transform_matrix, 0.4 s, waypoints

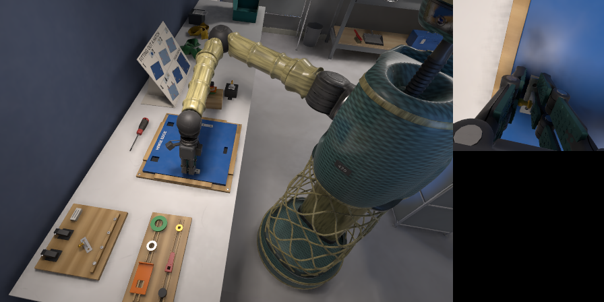R 572 -403 56, 11 5 -99, -70 -70 -12, 18. Base. Camera 828 136 873, -41 -49 -77, -81 59 5
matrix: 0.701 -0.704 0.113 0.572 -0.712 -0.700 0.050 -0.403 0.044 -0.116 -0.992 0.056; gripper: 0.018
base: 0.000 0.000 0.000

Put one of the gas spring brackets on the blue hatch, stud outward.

matrix: 0.703 -0.710 0.048 0.569 -0.711 -0.703 0.020 -0.402 0.020 -0.048 -0.999 0.054; gripper: 0.000
